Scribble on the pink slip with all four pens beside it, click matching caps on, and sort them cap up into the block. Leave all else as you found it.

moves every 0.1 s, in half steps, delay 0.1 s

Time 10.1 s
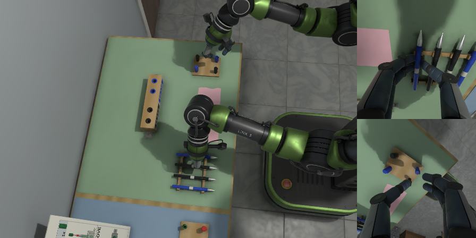C570 R512767402500600500584500554024t500479645i512520646m488520646e610732401 L493783316500600500488500401007t500515646i512490647m488490647e576727302

Lt500482492i500512494m500512494
Lt500484493
Li500512494
hold
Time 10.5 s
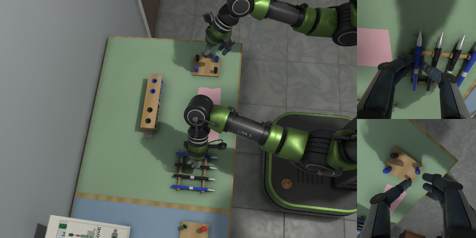C570 R512767402500600500584500554024t500479645i512520646m488520646e610732401 L493783316500600500488500401004t500512645i512490646m488491646e576727302

hold
R502504500 L502484498500500506500
R502510502 L504470500502500514500
R502514504 L506458508502500524500
R504514504 L508454518504500532500
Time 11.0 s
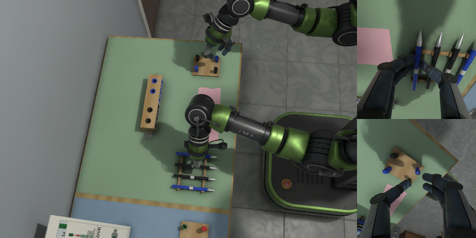C570 R512768403500600500584500554024t500479645i512520646m488520646e610732401 L493781316497600500488500401004t500512645i512491646m488491646e578727301

R504512504 L512456534504500542500
R502508502 L515462546507500552500
L517468556507500558500
L517474558509500560500
